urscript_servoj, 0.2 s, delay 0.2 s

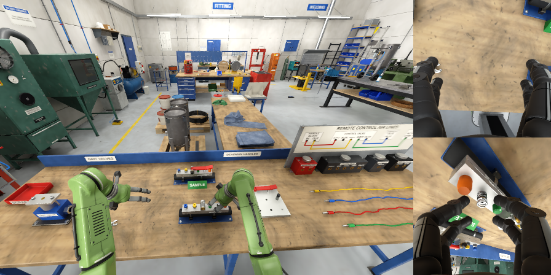R joints -6 -20 69 71 60 -124 -84, 524 -75 99, 28 32 -91, -76 65 0, 35, tips 19 -26 147, 18 25 147, -18 24 147, -18 -25 146. L joints 22 -18 72 75 139 142 -152, 516 313 158, 38 -9 -92, 11 -98 14, 126, tips 18 74 147, 18 -74 147, -18 -74 147, -18 74 147. Torso joints 725. Base. Camera 122 -4 733, 84 -5 -54, -6 -100 0
servoj([-0.1119, -0.3568, 1.2042, 1.2371, 1.0558, -2.1702, -1.4595]) # right
rq_move(184) # right
set_thumb([0.019, -0.026, 0.147]) # right
set_index([0.018, 0.025, 0.147]) # right
set_middle([-0.018, 0.024, 0.147]) # right
set_ring([-0.018, -0.025, 0.146]) # right
servoj([0.3876, -0.3058, 1.2630, 1.3052, 2.4194, 2.4792, -2.6613]) # left
rq_move(0) # left
set_thumb([0.018, 0.074, 0.147]) # left
set_index([0.018, -0.074, 0.147]) # left
set_middle([-0.018, -0.074, 0.147]) # left
set_ring([-0.018, 0.074, 0.147]) # left
set_torso([0.725])
set_base([0.000, 0.000, 0.0000])

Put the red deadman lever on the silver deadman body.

servoj([-0.1017, -0.3352, 1.2822, 1.1819, 1.1206, -2.2715, -1.4074]) # right
set_middle([-0.018, 0.026, 0.147]) # right
set_ring([-0.018, -0.026, 0.147]) # right
